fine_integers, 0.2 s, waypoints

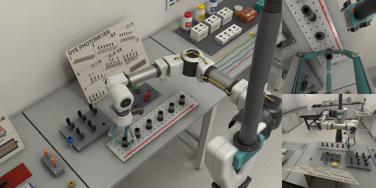R 478 157 56, 0 0 -100, -60 80 0, 33, tips 0 -22 199, 20 11 199, -20 11 199. Base. Camera -278 704 1406, 51 -43 -75, -65 -76 0
47751,15739,5574,9956,-29778,-41,3323,0,-2242,19920,2033,1141,19947,-2042,1125,19911,0,0,0

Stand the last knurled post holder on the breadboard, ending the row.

47770,15727,5584,19102,-24906,-50,3386,0,-2342,19920,2033,1149,19945,-1961,1129,19911,-1,-8,-1
